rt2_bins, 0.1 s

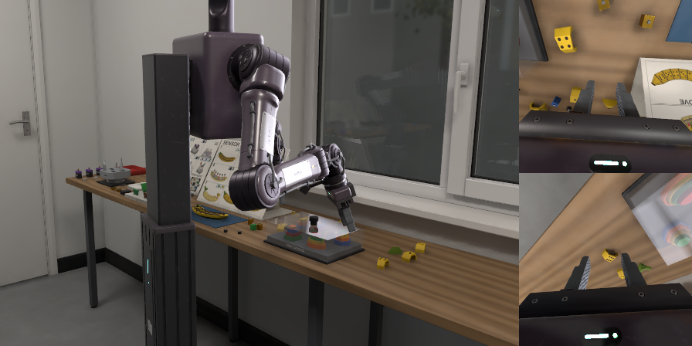R 362 -190 136, 32 -10 -94, 32 95 1, 47. L 394 298 94, 17 5 -98, -26 97 0, 33. Base. Camera -483 -1344 556, 43 88 -19, 90 -44 1

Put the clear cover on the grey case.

1 128 128 128 128 128 128 146 128 128 128 128 128 128 179 128 128 128
